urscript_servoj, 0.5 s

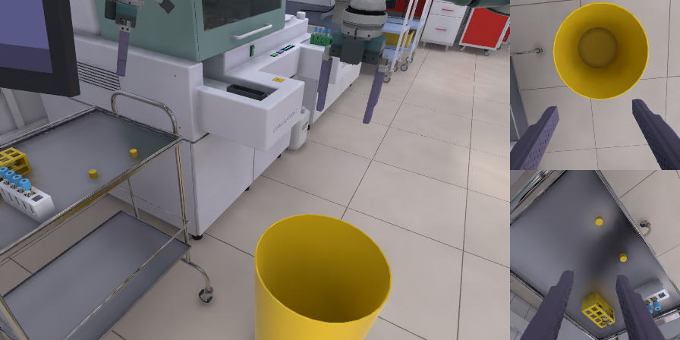R joints 44 44 -23 74 39 -96 46, 421 -398 987, 18 -17 -97, 68 73 0, 46. L joints 71 30 -79 98 74 -93 66, 342 103 986, 0 0 -100, 0 100 0, 80. Torso joints 655. Camera 937 233 1250, -72 -38 -58, -49 87 5
servoj([0.7658, 0.7692, -0.4096, 1.2948, 0.6815, -1.6799, 0.8036]) # right
rq_move(108) # right
servoj([1.2400, 0.5151, -1.3815, 1.7067, 1.2899, -1.6308, 1.1560]) # left
rq_move(0) # left
set_torso([0.655])

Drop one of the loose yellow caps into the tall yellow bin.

servoj([0.7693, 0.7713, -0.4042, 1.3038, 0.6819, -1.6933, 0.8036]) # right
servoj([1.2410, 0.5176, -1.3710, 1.7146, 1.2929, -1.6415, 1.1587]) # left
set_torso([0.602])
